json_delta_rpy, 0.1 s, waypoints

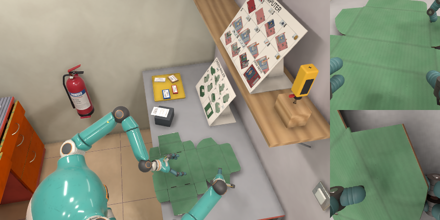R 768 -184 27, 40 48 -79, -51 -60 -62, 40, tips 0 -29 129, 12 28 131, -12 28 131. L 602 -28 87, 84 -9 -53, -11 -99 -2, 100, tips 0 59 146, 12 -58 147, -12 -58 147. Base. Camera 224 -725 1404, 28 62 -73, 89 -46 -5

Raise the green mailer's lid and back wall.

{"right": {"position": {"x": -0.3, "y": -0.9, "z": -0.3}, "index": {"index_x": 0.0, "index_y": -0.2, "index_z": 0.0}, "middle": {"middle_x": 0.0, "middle_y": -0.5, "middle_z": 0.4}}, "left": {"position": {"x": 12.0, "y": -7.6, "z": 1.4}, "rotation": {"roll": 6.5, "pitch": -2.7, "yaw": -3.7}, "grip": 0.80, "thumb": {"thumb_x": 0.0, "thumb_y": -0.6, "thumb_z": -0.3}, "index": {"index_x": 0.0, "index_y": -0.3, "index_z": 0.0}, "middle": {"middle_x": 0.0, "middle_y": -0.4, "middle_z": 0.0}}, "base": {"forward": -0.4, "left": -0.2, "turn_left": 0.0}}
